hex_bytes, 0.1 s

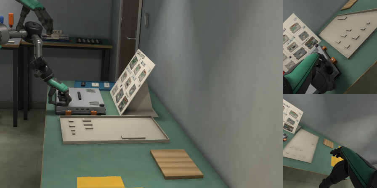R -374 216 1495, 0 100 0, 100 0 -6, 96, tips 15 -12 123, 21 106 124, 4 106 125, -13 107 122, -28 104 102. L -342 621 1860, 0 100 -1, -100 0 0, 16, tips 17 -25 106, 17 -68 108, 6 -43 74, -10 -40 66, -22 -39 59. Base. Camera 658, 2 27 96, 100 -8 0

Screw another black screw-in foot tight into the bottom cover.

8008008008008008000008008008008008008008008008008008008008008008007FE80980C7FE80C523D4C800800800800800800800800800800800800800800800800800800
